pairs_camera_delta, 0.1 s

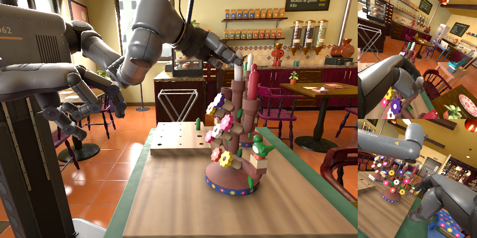R -135 1 331, 47 70 54, 84 -54 -3, 60, tips 17 9 123, 27 85 125, 6 85 125, -13 40 67. L 142 -144 487, 85 53 -2, -21 30 -93, 12, tips 16 -28 123, 24 -56 124, 6 -57 123, -13 -40 64. Base. Camera 369, -2 -95 -31

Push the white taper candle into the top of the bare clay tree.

R: position x=+0 y=+0 z=+0 grip=-1 thumb thumb_x=+0 thumb_y=+0 thumb_z=+0 index index_x=+0 index_y=+0 index_z=+0 middle middle_x=+0 middle_y=+0 middle_z=+0 ring ring_x=+0 ring_y=+0 ring_z=+0 | L: position x=+4 y=+3 z=+1 rotation rx=+0.3 ry=-0.9 rz=+2.8 grip=-12 thumb thumb_x=+4 thumb_y=-32 thumb_z=-13 index index_x=-1 index_y=+15 index_z=-7 middle middle_x=+0 middle_y=+14 middle_z=-7 ring ring_x=+0 ring_y=+0 ring_z=-3 | base forward=+0 left=+0 turn_left=+0.0
